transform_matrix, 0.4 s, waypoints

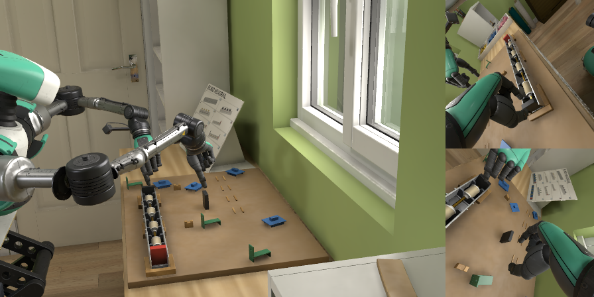R 642 -38 137, 26 -2 -96, 6 100 0, 31, tips 15 15 125, 15 79 125, 7 44 74, -10 41 65, -22 39 60. L 486 127 93, 14 -3 -99, -5 100 -3, 12, tips 15 -27 124, 16 -64 126, 7 -43 67, -10 -41 61, -22 -40 54. Base. Camera 457 -1504 686, 16 94 -30, 98 -18 -4
right matrix: -0.963 0.060 0.264 0.642 0.057 0.998 -0.016 -0.038 -0.264 0.000 -0.965 0.137; gripper: 0.031; thumb: 0.015 0.015 0.125; index: 0.015 0.079 0.125; middle: 0.007 0.044 0.074; ring: -0.010 0.041 0.065; little: -0.022 0.039 0.060
left matrix: -0.989 -0.050 0.137 0.486 -0.054 0.998 -0.028 0.127 -0.135 -0.035 -0.990 0.093; gripper: 0.012; thumb: 0.015 -0.027 0.124; index: 0.016 -0.064 0.126; middle: 0.007 -0.043 0.067; ring: -0.010 -0.041 0.061; little: -0.022 -0.040 0.054
base: 0.000 0.000 0.000

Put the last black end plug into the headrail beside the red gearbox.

right matrix: -0.951 -0.016 0.308 0.655 -0.016 1.000 0.004 0.021 -0.308 -0.001 -0.951 0.109; thumb: 0.015 0.015 0.124; middle: 0.006 0.044 0.074; ring: -0.010 0.041 0.066; little: -0.021 0.039 0.060
left matrix: -0.976 -0.163 0.144 0.516 -0.164 0.986 0.006 0.197 -0.143 -0.018 -0.990 0.104; gripper: 0.010; thumb: 0.015 -0.029 0.125; index: 0.015 -0.065 0.126; middle: 0.006 -0.043 0.072; ring: -0.010 -0.041 0.064; little: -0.021 -0.040 0.058
